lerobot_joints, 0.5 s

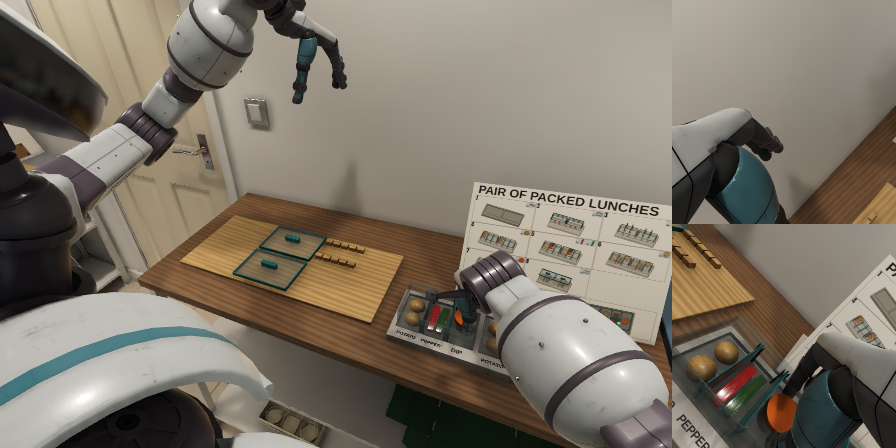R joints 81 59 -76 115 49 -54 31, 681 -201 59, 7 -7 -100, 86 51 2, 27, tips 22 26 153, 22 93 155, 9 55 79. L joints 101 44 -42 106 62 -108 43, 720 240 487, 0 0 -100, -100 0 0, 119, tips 22 14 152, 30 -130 154, 6 -130 154. Torso joints 500. Base. Camera 88 -388 716, 59 57 -57, 66 -75 -6
{"right_j1.pos": 81.0, "right_j2.pos": 59.1, "right_j3.pos": -75.8, "right_j4.pos": 115.2, "right_j5.pos": 48.6, "right_j6.pos": -53.9, "right_j7.pos": 30.5, "right_grip.pos": 23, "right_thumb_x.pos": 21.5, "right_thumb_y.pos": 25.9, "right_thumb_z.pos": 153.1, "right_index_x.pos": 21.8, "right_index_y.pos": 92.7, "right_index_z.pos": 154.6, "right_middle_x.pos": 8.8, "right_middle_y.pos": 54.8, "right_middle_z.pos": 78.7, "left_j1.pos": 101.1, "left_j2.pos": 44.5, "left_j3.pos": -42.4, "left_j4.pos": 105.8, "left_j5.pos": 61.7, "left_j6.pos": -107.7, "left_j7.pos": 43.2, "left_grip.pos": 100, "left_thumb_x.pos": 21.5, "left_thumb_y.pos": 13.6, "left_thumb_z.pos": 151.9, "left_index_x.pos": 29.9, "left_index_y.pos": -129.6, "left_index_z.pos": 153.6, "left_middle_x.pos": 5.8, "left_middle_y.pos": -130.1, "left_middle_z.pos": 154.5, "t1.pos": 499.6, "forward.pos": 0.0, "left.pos": 0.0, "turn_left.pos": 0.0}

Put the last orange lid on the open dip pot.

{"right_j1.pos": 81.7, "right_j2.pos": 59.6, "right_j3.pos": -75.2, "right_j4.pos": 116.1, "right_j5.pos": 49.5, "right_j6.pos": -54.8, "right_j7.pos": 30.4, "right_grip.pos": 29, "right_thumb_x.pos": 21.6, "right_thumb_y.pos": 19.9, "right_thumb_z.pos": 153.1, "right_index_x.pos": 21.9, "right_index_y.pos": 93.1, "right_index_z.pos": 154.5, "right_middle_x.pos": 8.8, "right_middle_y.pos": 54.2, "right_middle_z.pos": 78.7, "left_j1.pos": 101.1, "left_j2.pos": 44.5, "left_j3.pos": -42.4, "left_j4.pos": 105.8, "left_j5.pos": 61.8, "left_j6.pos": -107.8, "left_j7.pos": 43.2, "left_grip.pos": 100, "left_thumb_x.pos": 21.5, "left_thumb_y.pos": 13.6, "left_thumb_z.pos": 151.9, "left_index_x.pos": 29.9, "left_index_y.pos": -129.6, "left_index_z.pos": 153.6, "left_middle_x.pos": 5.8, "left_middle_y.pos": -130.1, "left_middle_z.pos": 154.5, "t1.pos": 499.6, "forward.pos": -0.2, "left.pos": 0.0, "turn_left.pos": 0.0}
